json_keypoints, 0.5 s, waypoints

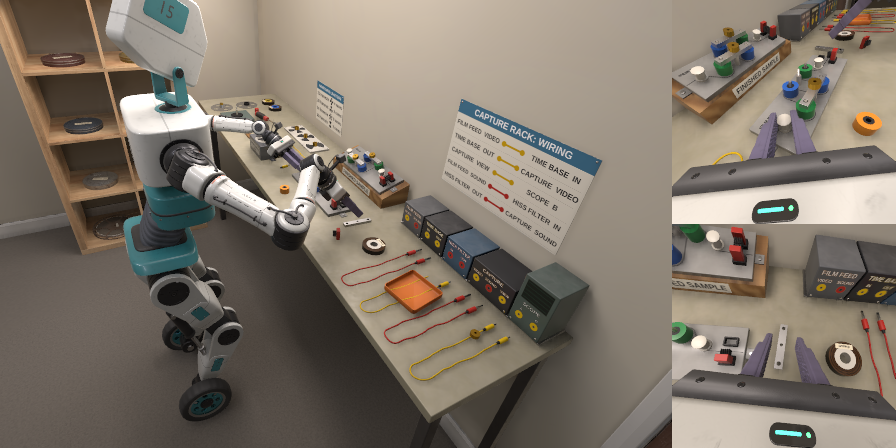R 579 -250 66, 66 -6 -75, -9 -100 0, 43. L 567 130 40, 49 -71 -51, -82 -57 0, 24. Base. Camera -90 -1221 818, 43 70 -57, 87 -48 7
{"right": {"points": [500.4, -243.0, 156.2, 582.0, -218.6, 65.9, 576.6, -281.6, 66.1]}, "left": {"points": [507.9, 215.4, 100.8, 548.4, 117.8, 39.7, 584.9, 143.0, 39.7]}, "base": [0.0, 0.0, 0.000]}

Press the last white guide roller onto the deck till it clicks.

{"right": {"points": [502.4, -242.6, 155.1, 583.8, -218.3, 64.6, 578.4, -281.3, 64.9]}, "left": {"points": [508.0, 216.3, 74.0, 557.1, 126.7, 10.2, 574.0, 138.4, 10.1]}, "base": [0.1, 0.0, 0.000]}
